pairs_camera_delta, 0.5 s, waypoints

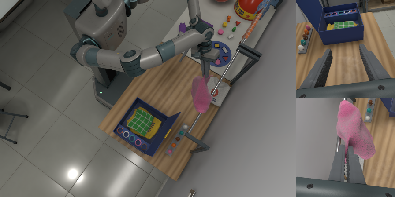R 307 -127 1114, 24 64 73, -76 -35 55, 5. L 191 -277 1430, -48 84 25, -84 -52 16, 60. Base. Camera 1586, 1 -30 -95

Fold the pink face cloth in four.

R: position x=-18 y=-28 z=+12 rotation rx=+8.7 ry=+1.7 rz=-4.9 grip=-5 | L: position x=+0 y=+0 z=+0 rotation rx=+0.1 ry=+0.1 rz=-0.1 | base forward=+0 left=+0 turn_left=+0.0
